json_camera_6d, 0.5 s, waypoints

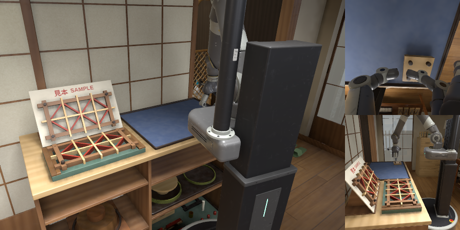R 223 -35 1452, 0 91 42, 81 -25 53, 16, tips 0 -21 158, 30 124 157, 0 19 160, -30 124 157. Base. Camera 1432, 3 -91 -41
{"arm": {"position": [0.223, -0.035, 1.452], "rotation": [-0.582, -0.342, 0.738, 0.813, -0.245, 0.528], "gripper": 0.016, "thumb": [0.000, -0.021, 0.158], "index": [0.030, 0.124, 0.157], "middle": [0.000, 0.019, 0.160], "ring": [-0.030, 0.124, 0.157]}, "base": [0.000, 0.000, 0.000]}

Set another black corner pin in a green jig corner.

{"arm": {"position": [0.291, -0.046, 1.507], "rotation": [-0.563, -0.355, 0.746, 0.826, -0.242, 0.508], "gripper": 0.016, "thumb": [0.000, -0.021, 0.158], "index": [0.030, 0.124, 0.157], "middle": [0.000, 0.019, 0.160], "ring": [-0.030, 0.124, 0.158]}, "base": [0.000, 0.000, 0.000]}
